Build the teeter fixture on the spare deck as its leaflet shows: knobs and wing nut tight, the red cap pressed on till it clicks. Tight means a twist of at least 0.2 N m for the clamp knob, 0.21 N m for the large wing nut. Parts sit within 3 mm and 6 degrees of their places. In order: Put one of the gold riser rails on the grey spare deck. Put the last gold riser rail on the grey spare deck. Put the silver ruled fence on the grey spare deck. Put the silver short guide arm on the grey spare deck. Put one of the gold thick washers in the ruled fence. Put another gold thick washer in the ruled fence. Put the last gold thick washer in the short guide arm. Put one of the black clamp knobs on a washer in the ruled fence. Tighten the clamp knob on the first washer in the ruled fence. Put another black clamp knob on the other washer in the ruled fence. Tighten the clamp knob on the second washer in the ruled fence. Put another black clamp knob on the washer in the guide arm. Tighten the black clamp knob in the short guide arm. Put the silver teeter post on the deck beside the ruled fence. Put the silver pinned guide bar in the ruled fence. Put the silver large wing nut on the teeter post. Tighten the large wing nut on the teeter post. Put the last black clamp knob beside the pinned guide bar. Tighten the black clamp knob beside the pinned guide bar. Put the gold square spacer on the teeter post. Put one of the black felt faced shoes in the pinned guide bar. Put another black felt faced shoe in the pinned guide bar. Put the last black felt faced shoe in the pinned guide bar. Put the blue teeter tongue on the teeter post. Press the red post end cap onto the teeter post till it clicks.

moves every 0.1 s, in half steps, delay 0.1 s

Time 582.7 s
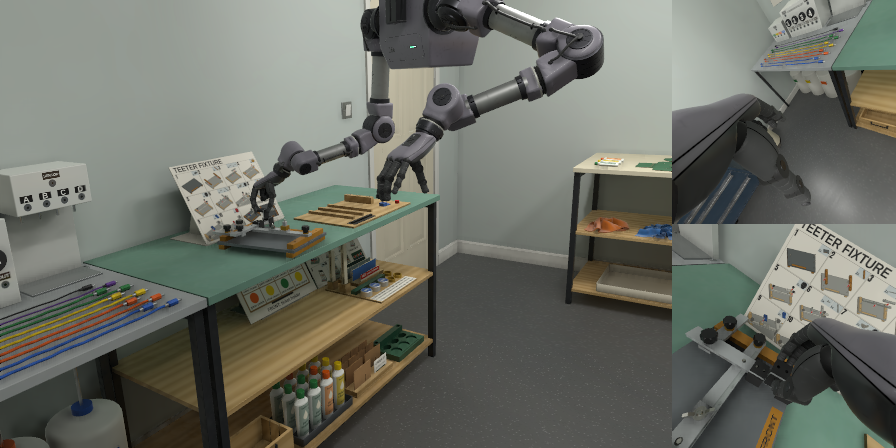C515 R431609716492598482407499538026t514528624i523570625m505568625r488543556l472540551e535546736 L537566560500600500591500542096t515512623i526395624m505394625r484394622l460398603e637493569

hold
hold
R501500503
hold
hold
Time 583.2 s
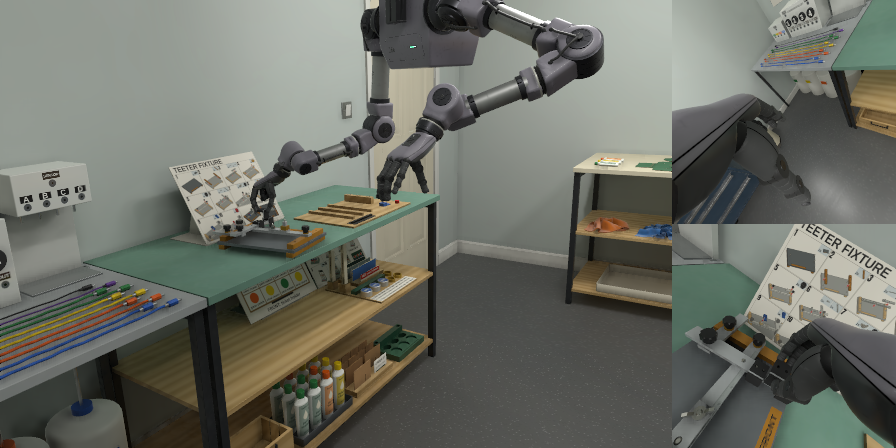C515 R431609716492598482407499538026t514528624i523570625m505568625r488543556l472540551e535546736 L537566560500600500591500542096t515512623i526395624m505394625r484394622l460398603e637493569

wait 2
R498500499
R496502498501502498500
R496506498
R498510499
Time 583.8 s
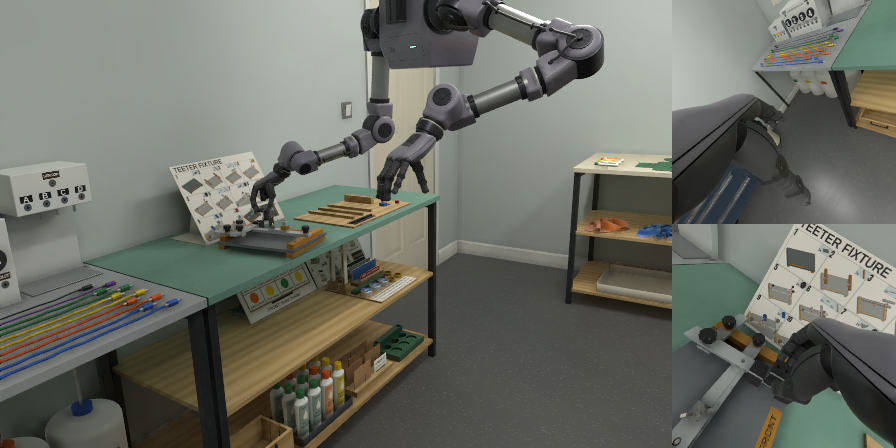C515 R431610716492598482408500538026t514528624i523570625m505568625r488543556l472540551e535546736 L537566560500600500591500542096t515512623i526395624m505394625r484394622l460398603e637493569

R502512501
R500512500
R500512500
R500512500
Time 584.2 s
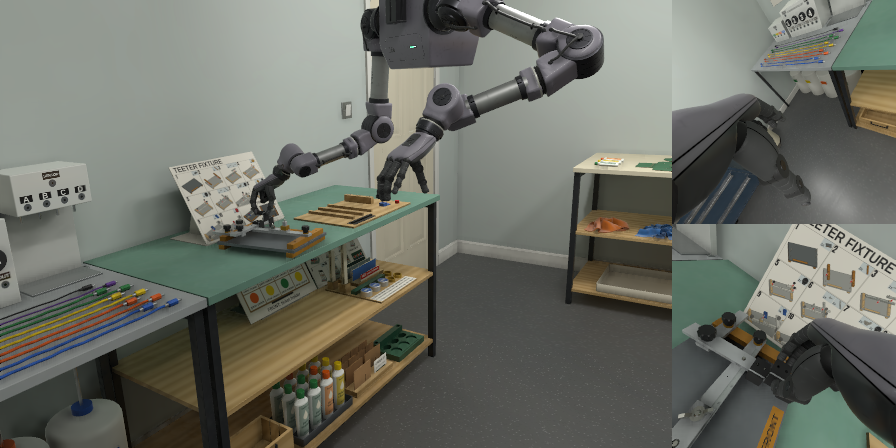C515 R430612716492598482408500539026t514528624i523570625m505568625r488543556l472540551e534546735 L537566560500600500591500542096t515512623i526395624m505394625r484394622l460398603e637493569

R500512500
R500510500
R500510500
R500512500
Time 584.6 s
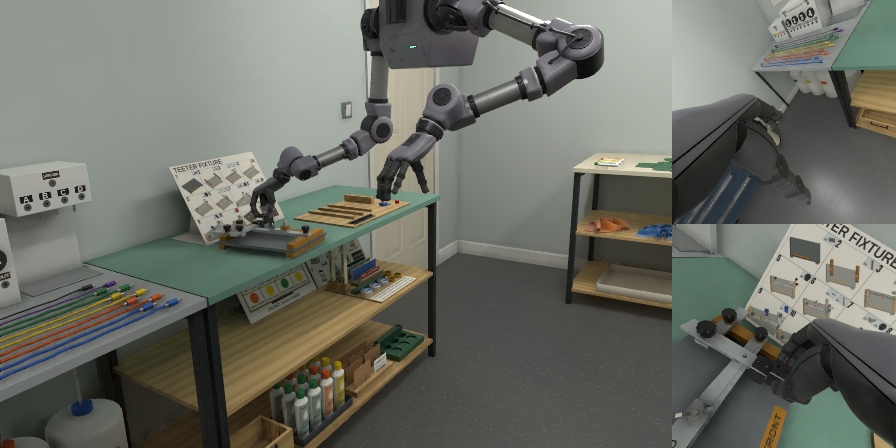C515 R430615716492598482408500538026t514528624i523570625m505568625r488543556l472540551e533546735 L537566560500600500591500542096t515512623i526395624m505394625r484394622l460398603e637493569

R500510500
R500510500
R500512500
R500512500
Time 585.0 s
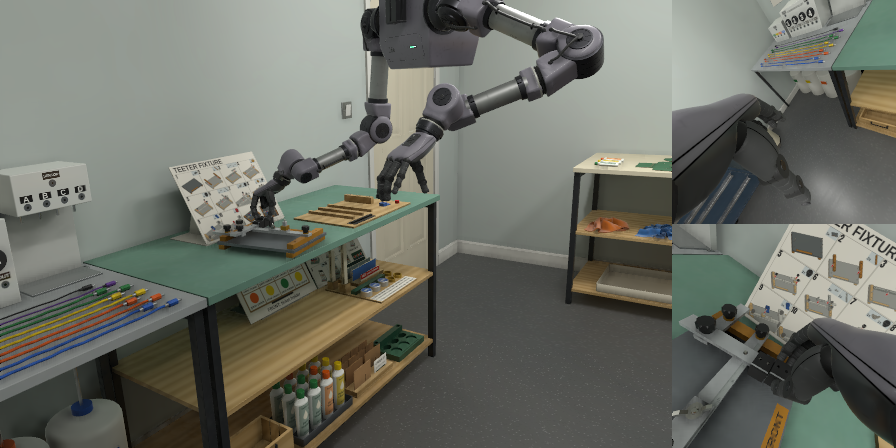C515 R430617716492598482408500539026t514528624i523570625m505568625r488543556l472540551e533546734 L537566560500600500591500542096t515512623i526395624m505394625r484394622l460398603e637493569

R500510500
R500506500
hold
R500500500t501513496i501497499m500490496
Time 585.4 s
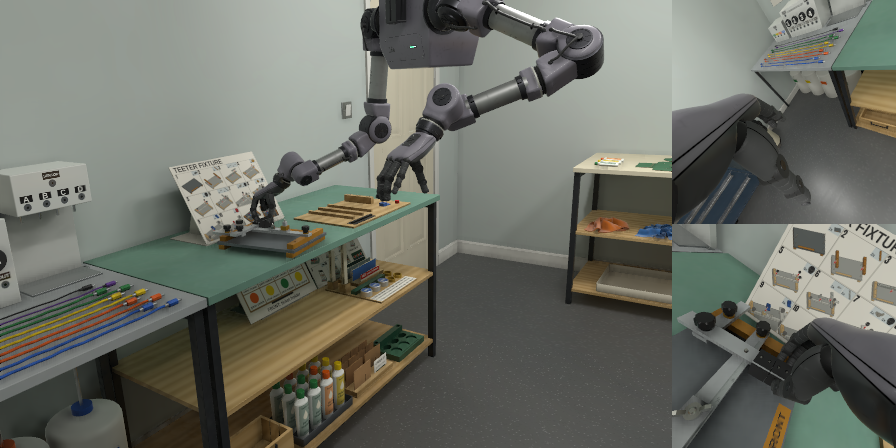C515 R430619716492598482408500539026t514528624i523570625m505568625r488543556l472540551e532546734 L537566560500600500591500542096t515512623i526395624m505394625r484394622l460398603e637493569

Ri501497499
Ri501497500
Ri501498500
Ri501498500
hold
R502500501t501508498i501498500m500494498
Rt500502500i500499500m500498500
Rt500499500i500501500m500501500
hold
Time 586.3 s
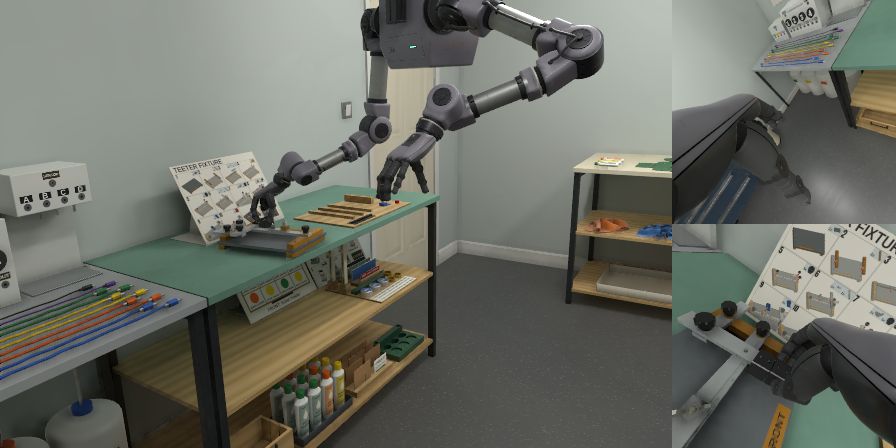C515 R430619716492598482408500539026t515528624i523570625m505568625r488543556l472540551e532546734 L537566560500600500591500542096t515512623i526395624m505394625r484394622l460398603e637493569

Rt500499500i500501500
Ri500502500m500501500
Rt500497500i500503500m500503500
hold
Rt500497500i500501500r500499501l500500501
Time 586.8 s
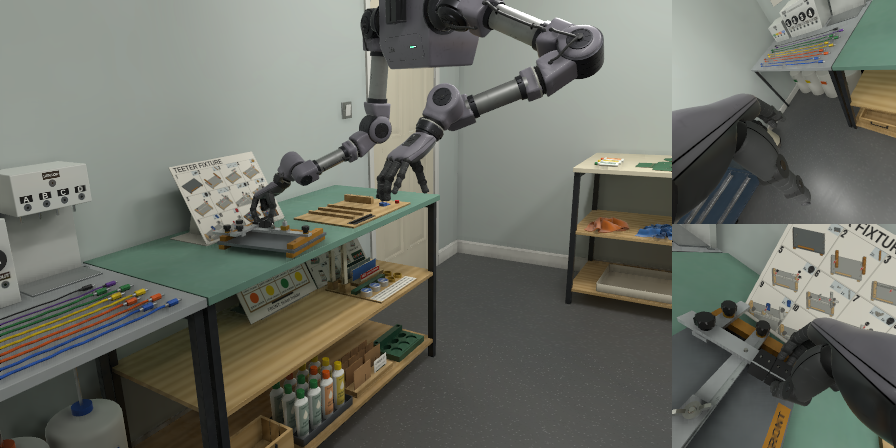C515 R430619716492598482408500539032t514525624i523573625m505571625r488543556l472540551e532546734 L537566560500600500591500542096t515512623i526395624m505394625r484394622l460398603e637493569

Rt500497500i500499500r500499505l500499504
R500494500r500499505l500499505
R500478500r500499505
R500460500r500499505l500499504
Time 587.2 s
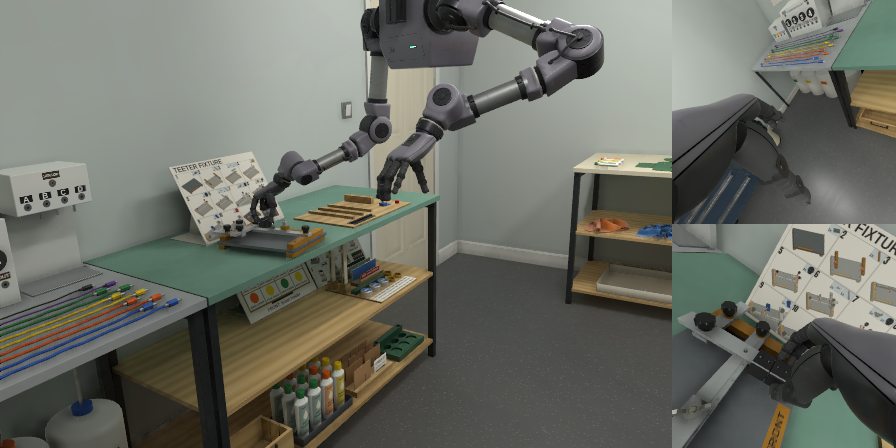C515 R431618716492598482408500539035t514522624i523573625m505572625r488542560l473539555e532546734 L537566560500600500591500542096t515512623i526395624m505394625r484394622l460398603e637493569

R500444500r500499505l500499504
R500442500t501499500r500499504l500499503
R500468500l500499502
hold
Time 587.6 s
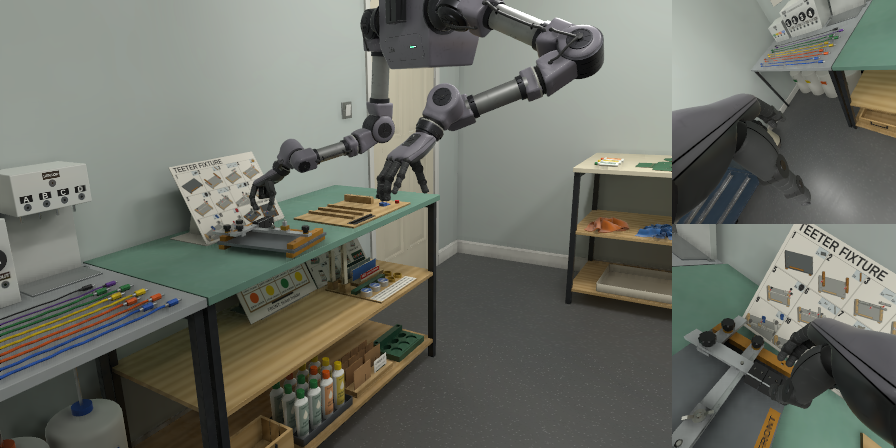C515 R431607716492598482408499539036t515521624i523573625m505572625r489540566l473538559e535546736 L537566560500600500591500542096t515512623i526395624m505394625r484394622l460398603e637493569

hold
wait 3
R499500497
hold
hold
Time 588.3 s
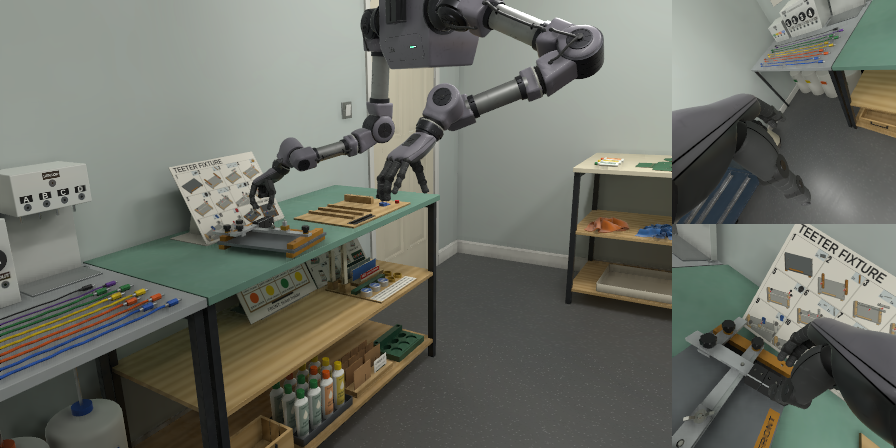C515 R430607716492598482408500539037t515521624i523573625m505572625r489540566l473537559e535546736 L537566560500600500591500542096t515512623i526395624m505394625r484394622l460398603e637493569

hold
R490498513513490495500t500502500i500498500m500498500
R482496525524480491500i500499500m500499500
R480494526526478492500t500508499i500496499m500496499r500500498l500500499
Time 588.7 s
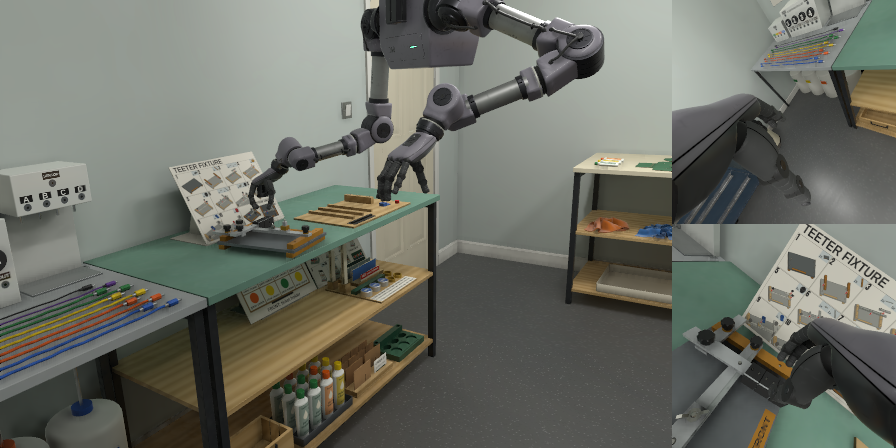C515 R429606718495599488406500534035t515521624i523572625m505572625r489540566l473537559e534546736 L537566560500600500591500542096t515512623i526395624m505394625r484394622l460398603e637493569

R487498520520482494500t500501500i500499500m500499500r500500501l500500501
R493500512512490497500t500504500i500497500m500497500r500500499l500500499
Rt500498501i500501501m500501501r500500501l500500501
Rm500501500
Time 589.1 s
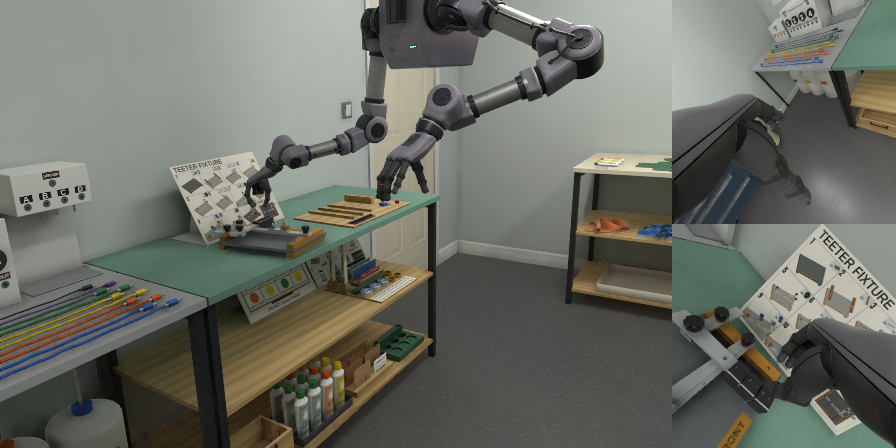C515 R427606722500600500403500524029t515525624i522569625m505569625r489540565l473537559e529545737 L537566560500600500591500542096t515512623i526395624m505394625r484394622l460398603e637493569

Ri500501500
hold
Rt500499500 B494499495
B485498487
B474496477
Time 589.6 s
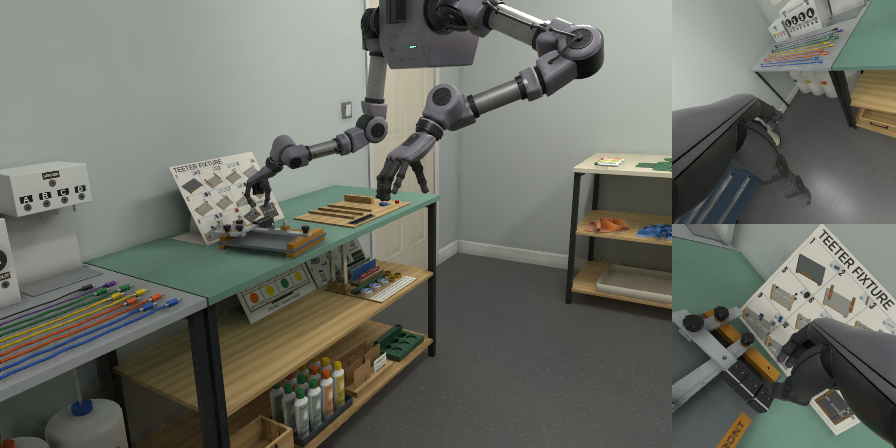C515 R427606723500600500403500524031t515524625i523570625m505571625r489540566l473537560e530545737 L536566561500600500591500541096t515512623i526395624m505394625r484394622l460398603e638493569

B463495468
B454495461
R502500501 B446494454
B441494449
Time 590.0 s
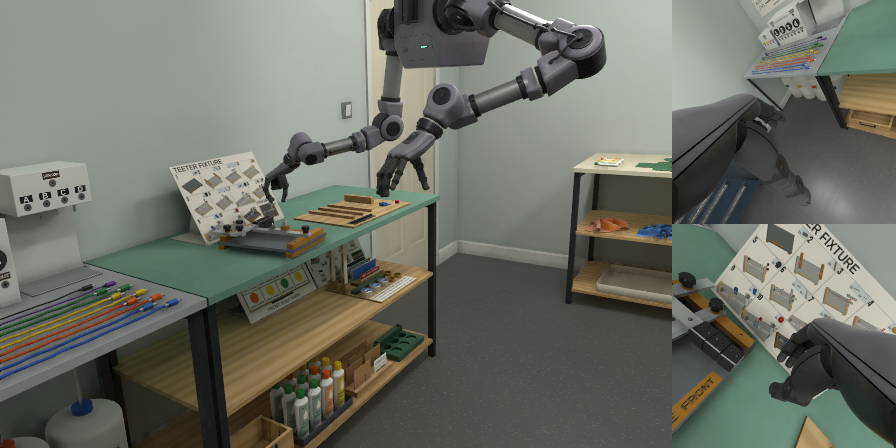C515 R444606743500600500406500533032t515523625i523570625m505571625r489540566l473537560e548545748 L539566572500600500594500533096t515512623i526395624m505394625r484394622l460398603e640493571

B436494445
B435494444
B434493443
B435493444
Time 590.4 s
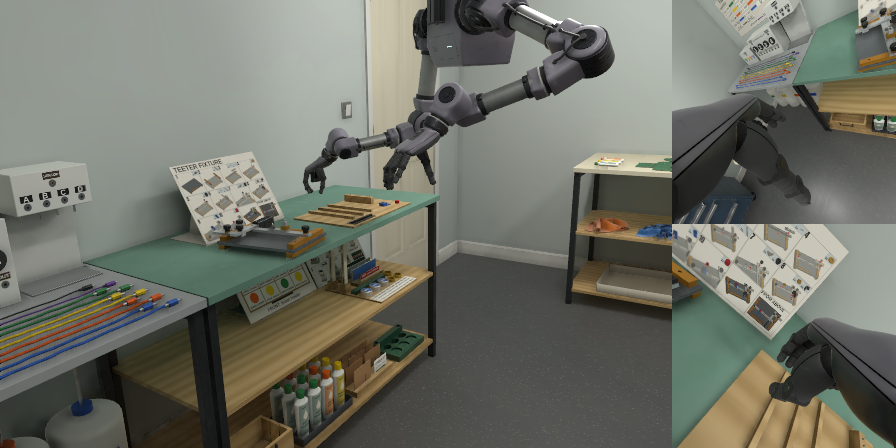C515 R480606776500600500412500548032t515523625i523570625m505571625r489540566l473537560e582545764 L545566591500600500599500517096t515512623i526395624m505394625r484394622l460398603e645493574

B438494446
B443494451
B451495457
B458495464
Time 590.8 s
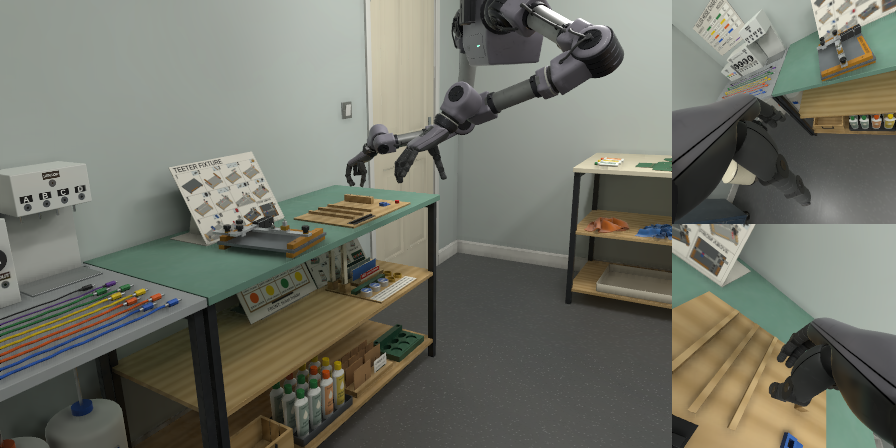C515 R520606802500600500421500561032t515523625i523570625m505571625r489540566l473537560e619545774 L555566609500600500600500501096t515512623i526395624m505394625r484394622l460398603e650493576

B468496472
B478497481
B489499490
hold
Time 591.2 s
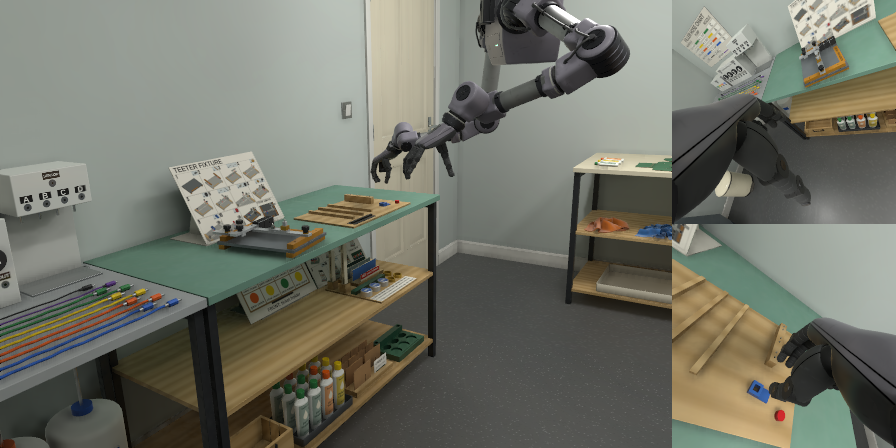C515 R544606813500600500427500568032t515523625i523570625m505571625r489540566l473537560e640545776 L561566618500600500600500492096t515512623i526395624m505394625r484394622l460398603e653493577

hold
hold
hold
hold
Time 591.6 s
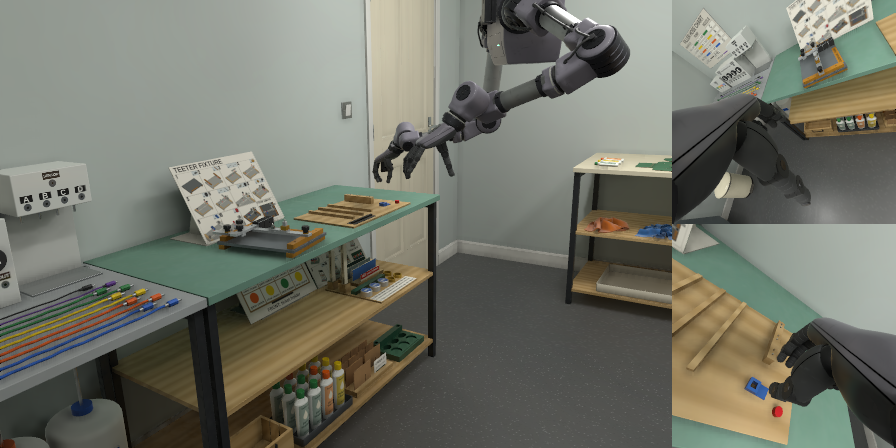C515 R544606814500600500427500568032t515523625i523570625m505571625r489540566l473537560e641545776 L561566619500600500600500492096t515512623i526395624m505394625r484394622l460398603e653493577

R498532499
R495564496
R496576494
R495574496500502500500
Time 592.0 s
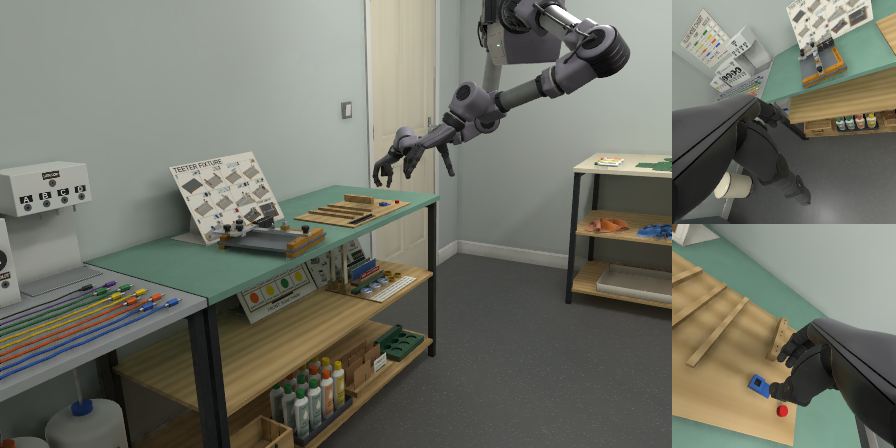C515 R544613813500600500427500568032t515523625i523570625m505571625r489540566l473537560e639545775 L561566619500600500600500492096t515512623i526395624m505394625r484394622l460398603e653493577

R497562497
R499550497
R500538500
R500526500
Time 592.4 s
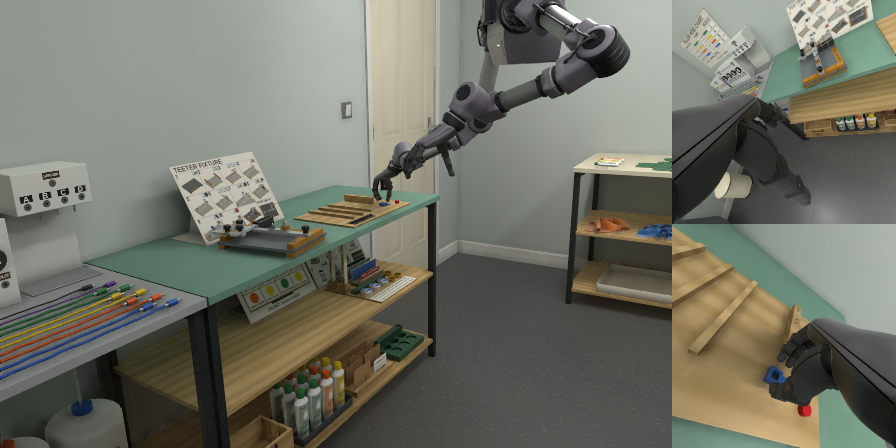C515 R544627812501600500428500569032t515523625i523570625m505571625r489540566l473537560e632545774 L561566619500600500600500492096t515512623i526395624m505394625r484394622l460398603e653493577

R500514500
hold
hold
R500500500
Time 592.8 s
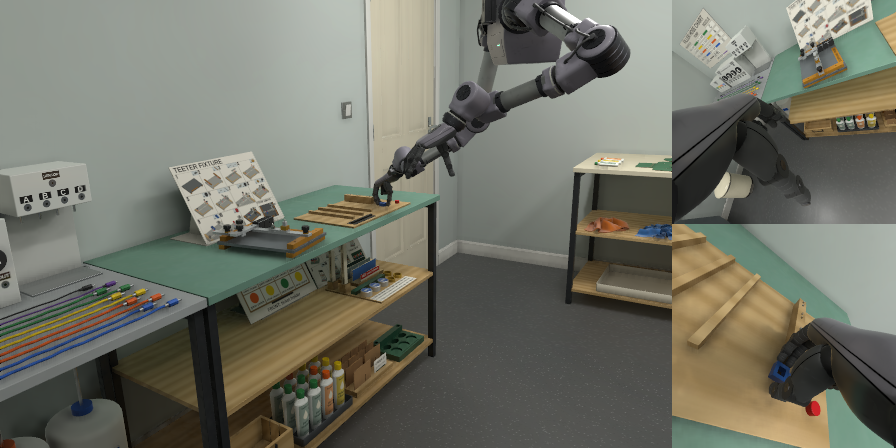C515 R544630812500600500428500569032t515523625i523570625m505571625r489540566l473537560e630544774 L561566619500600500600500492096t515512623i526395624m505394625r484394622l460398603e653493577

Rt500503500i500499500m500499500
Rt500506500i500495500m500495500
Rt500506500i499492500m500492500
Rt500505500i500495500m500490500
Rt500505500i500495500m500495500
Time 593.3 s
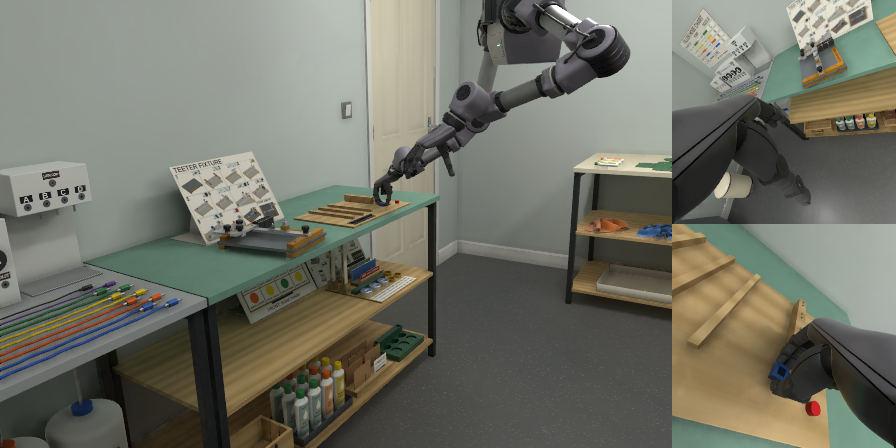C515 R544630812500600500428500569022t515528625i522565625m505565625r489540566l473537560e630544774 L561566619500600500600500492096t515512623i526395624m505394625r484394622l460398603e653493577

Rt500505498i500498499m500500499l500500499
Rt501513496i500495498m500497497r500500498l500500498
Rt502520493i499492497m500493496r500500497l500500497
R499494502t502520493i499490497m500491496
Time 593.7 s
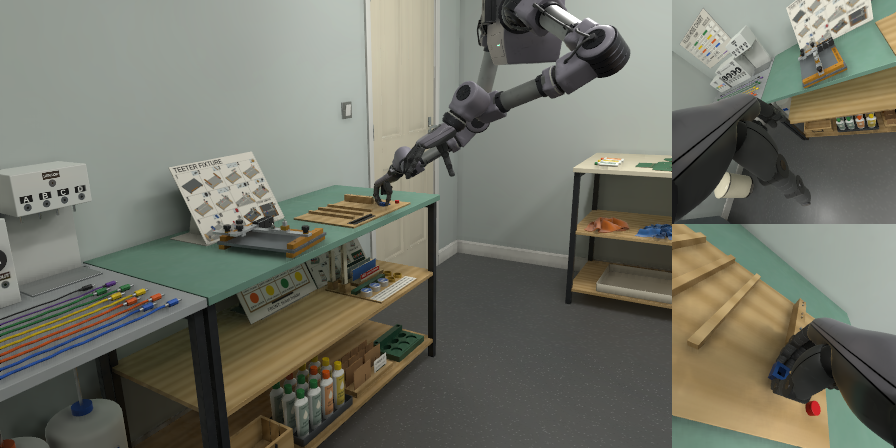C515 R544630812500600500428500569020t515530624i522564625m505565625r489540565l473538559e630544774 L561566619500600500600500492096t515512623i526395624m505394625r484394622l460398603e653493577

R497466503500502500500t502519494m500491497r500500497l500500497
R493436506500506500500r500500497
R484418512500512500500l500500498
R476414520500516500500t502518494r500500497l500500498
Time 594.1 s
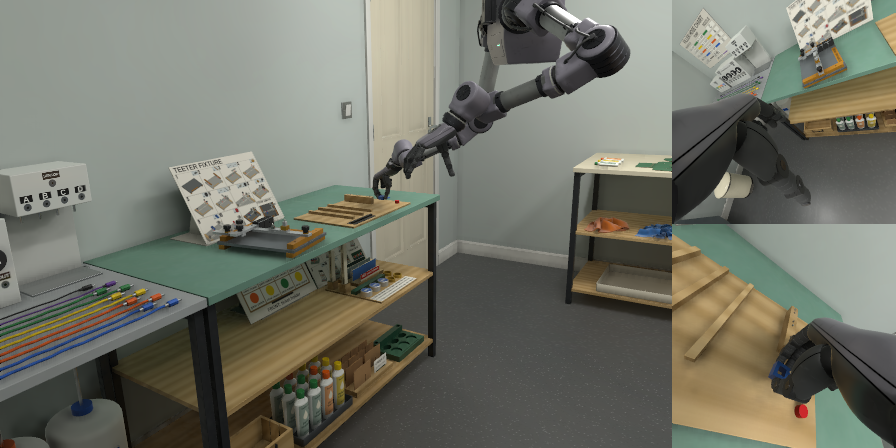C515 R543621813500600500430500571019t515530624i522564625m505564625r489540561l473538555e633545775 L561566619500600500600500492096t515512623i526395624m505394625r484394622l460398603e653493577

R475420522500516500500
R479432519501514498500r500501497l500501498
R479454519501516498500
R477474518500516500500
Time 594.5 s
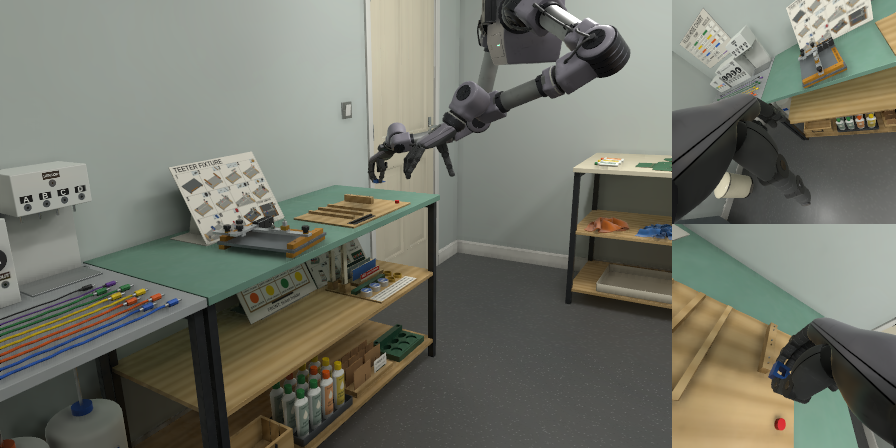C515 R538605818500600500438500579019t515530624i522564625m505564625r488541558l473538553e632544776 L561566619500600500600500492096t515512623i526395624m505394625r484394622l460398603e653493577

R484488512500510500500r500501499l500501498
hold
R500500500
Rr500501499l500501499
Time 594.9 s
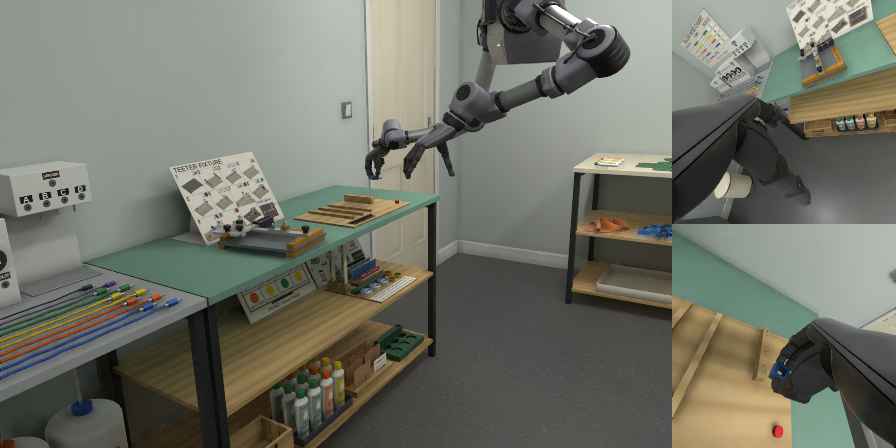C515 R535603820500600500444500583019t515530624i522564625m505564625r488542557l472539551e627543777 L561566619500600500600500492096t515512623i526395624m505394625r484394622l460398603e653493577

hold
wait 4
B502502503
B508508512
B517517524
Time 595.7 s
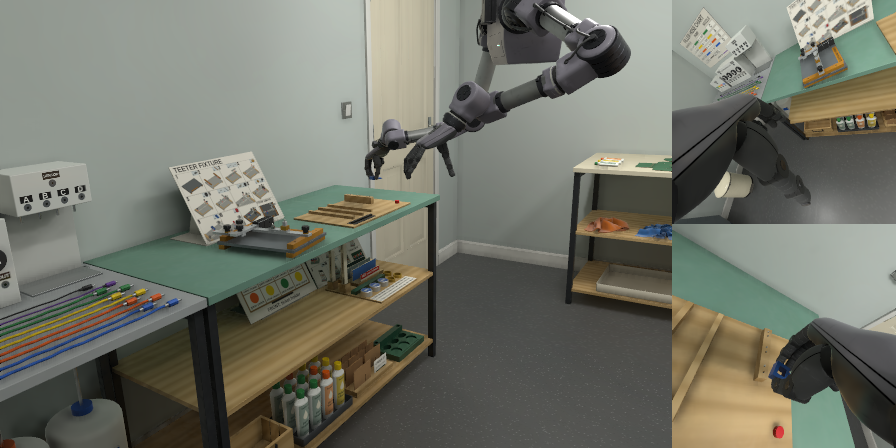C515 R534603819500600500443500582019t515530624i522564625m505564625r488543556l472540551e627543777 L562567618500600500600500492096t515512623i526395624m505394625r484394622l460398603e653493577

B525526537
B531533547
B536540556
B540545563
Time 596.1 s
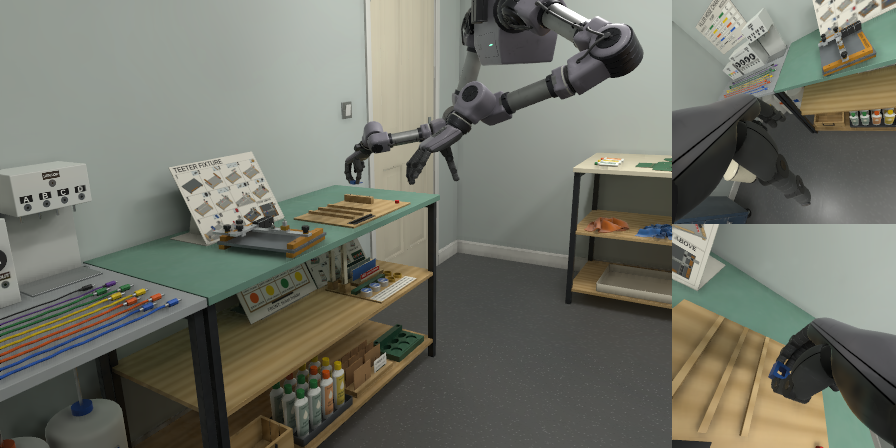C515 R510603793500600500433500575019t515530624i522564625m505564625r488543556l472540551e610543765 L561566597500600500600500504096t515512623i526395624m505394625r484394622l460398603e657493568

B543548567
B543548568
B542547566
B540544562
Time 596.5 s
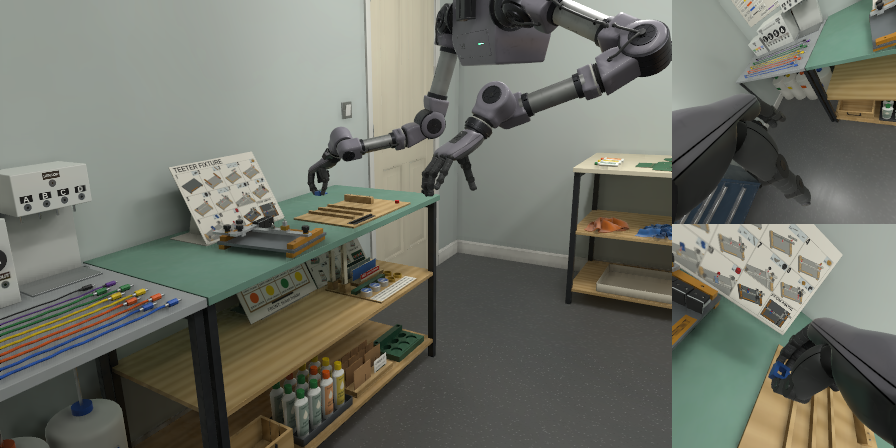C515 R476603743500600500420500560019t515530624i522564625m505564625r488543556l472540551e580543737 L566566561500600500597500524096t515512623i526395624m505394625r484394622l460398603e665493553

B536539556
B531533548
R502500501 B524526538
B516518526
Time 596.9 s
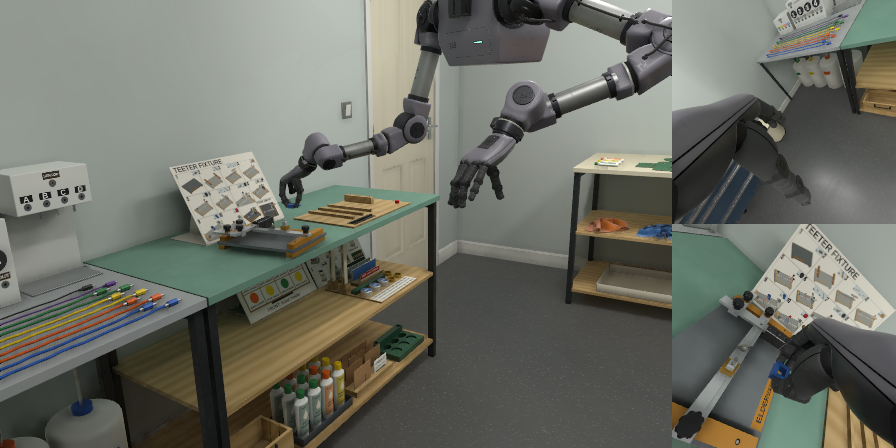C515 R457603699500600500411500546019t515530624i522564625m505564625r488543556l472540551e559543707 L575566534500600500592500540096t515512623i526395624m505394625r484394622l460398603e675493541

B508509513
hold
hold
hold
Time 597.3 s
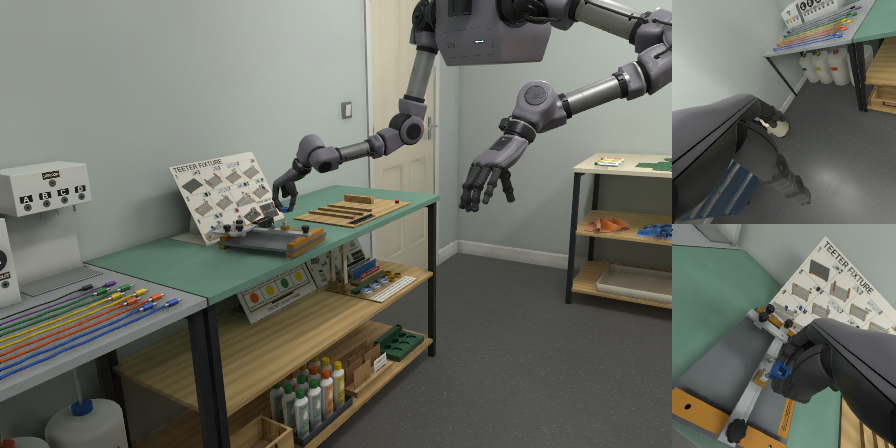C515 R454603689500600500410500543019t515530624i522564625m505564625r488543556l472540551e555543698 L578566528500600500590500543096t515512623i526395624m505394625r484394622l460398603e678493538

hold
R498502499
R494518493501500503500
R490532487502500505500
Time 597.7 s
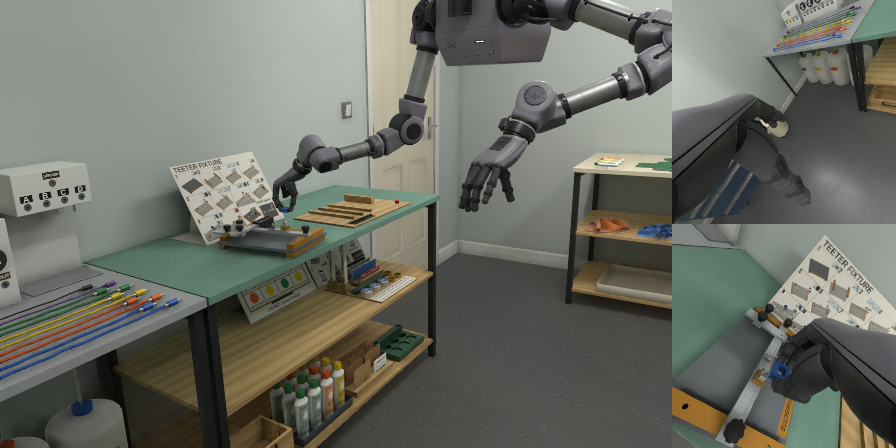C515 R454603689500600500410500543019t515530624i522564625m505564625r488543556l472540551e555543699 L578566529500600500590500543096t515512623i526395624m505394625r484394622l460398603e678493539

R495534487
R498524495
hold
R500504500
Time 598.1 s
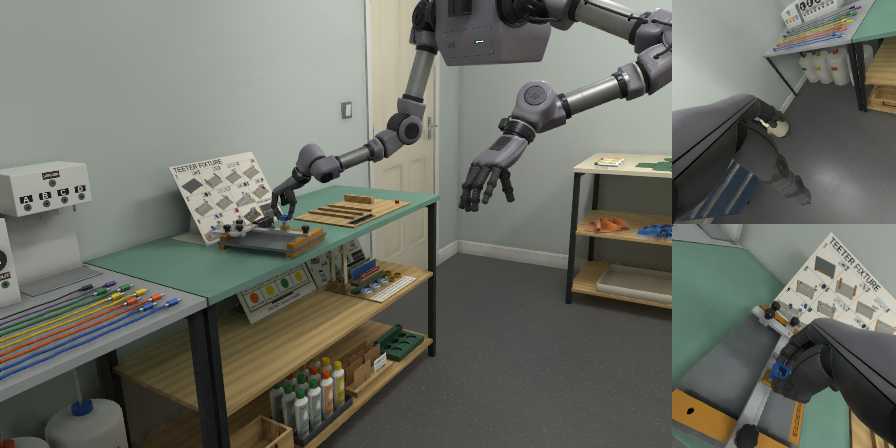C515 R453610687498600501410498543019t515530624i522564625m505564625r488543556l472540551e553543696 L578566529500600500590500543096t515512623i526395624m505394625r484394622l460398603e678493539

hold
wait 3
R501500503
R500498504
hold
